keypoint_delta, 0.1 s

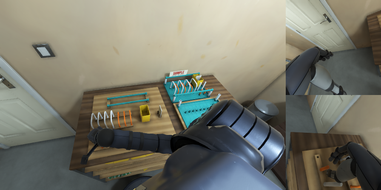R -241 653 224, 0 100 0, -83 0 55, 21, tips 15 29 125, 24 65 126, 6 65 125, -10 40 66, -21 39 59. L -464 329 -31, 0 100 0, 66 0 -75, 96, tips 15 12 123, 21 -106 124, 4 -106 125, -13 -107 122, -28 -104 102. Base. Head -41 49. Camera 758, 0 75 66, 100 0 0

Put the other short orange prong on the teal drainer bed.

R500506502503500497496500503t500500500i500500500m500500500r500500500l500500499 L500500500 B500500500
